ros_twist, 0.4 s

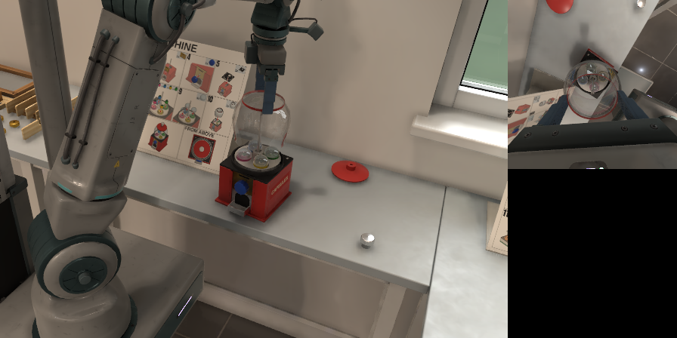R 172 468 261, -1 1 -100, 51 -86 -1, 87. Base. Camera 479 -426 718, -28 78 -56, 92 38 7

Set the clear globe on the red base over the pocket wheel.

twist: {linear: {x: 0.001, y: -0.002, z: -0.028}, angular: {x: 0.00, y: 0.00, z: 0.00}}
gripper: {position: 0.079}
cmd_vel: {linear: {x: 0.000, y: 0.000}, angular: {z: 0.000}}
